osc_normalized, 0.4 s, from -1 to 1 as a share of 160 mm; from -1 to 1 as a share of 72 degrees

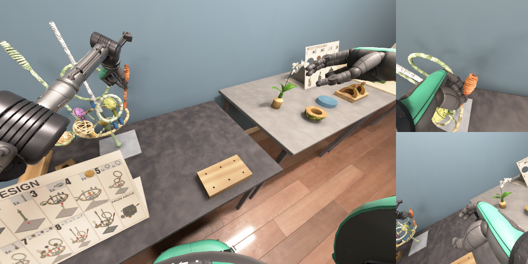R 408 -380 485, 29 79 -54, 94 -34 0, 53, tips 15 13 124, 24 81 125, 7 81 125, -10 40 66, -21 39 59. L 758 207 324, 20 -21 -96, -61 -79 5, 0, tips 15 -40 124, 25 -59 126, 6 -47 123, -10 -43 56, -22 -42 51. Base. Head -10 42. Camera 111 -15 642, 68 -13 -72, -18 -98 1

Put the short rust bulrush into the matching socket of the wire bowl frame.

[0.000, 0.000, 0.000, 0.000, 0.000, 0.000, -0.11, 0.000, 0.000, 0.000, 0.000, 0.000, 0.000, 0.000, 0.000, 0.000, 0.000, 0.000, 0.000, 0.000, 0.000, 0.000, 0.000, 0.000, 0.000, 0.000, 0.000, 0.000, 0.93, -0.008, 0.049, 0.010, 0.010, -0.048, 0.011, 0.000, -0.016, 0.000, 0.000, 0.000, 0.000, 0.000, 0.000, 0.000, 0.000, 0.000, 0.000, 0.000, 0.000]
